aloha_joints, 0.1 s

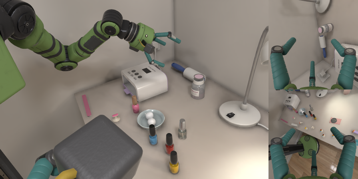R joints 52 37 -28 104 -83 92 -42, 475 -85 320, 1 75 -67, 100 5 8, 102. L joints -23 39 38 135 25 -76 147, 409 503 232, 71 41 -58, -24 -63 -74, 102. Torso joints 736. Camera 550 -149 517, -35 76 -55, 93 34 -13
[-0.408, 0.679, 0.661, 2.354, 0.439, -1.325, 2.563, 1.00, 0.904, 0.640, -0.489, 1.808, -1.455, 1.597, -0.740, 1.00, 0.736]

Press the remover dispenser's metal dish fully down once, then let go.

done
